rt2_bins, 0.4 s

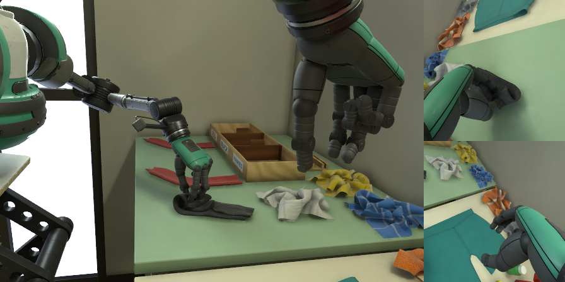R 504 -380 278, -1 1 -100, 89 45 0, 49, tips 15 15 125, 23 79 126, 6 79 126, -10 40 66, -22 39 59. L 436 67 34, -1 1 -100, -62 78 1, 2, tips 17 -41 123, 25 -59 125, 6 -58 124, -10 -43 56, -22 -41 51. Base. Camera 312 -685 377, 22 94 -26, 98 -21 4

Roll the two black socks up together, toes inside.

0 128 128 128 128 128 128 124 128 128 128 128 128 128 128 128 128 128 128 128 128 128 128 134 124 135 155 151 141 255 128 128 128 127 129 128 128 129 127 128 128 128 128 128 128 128 128 128
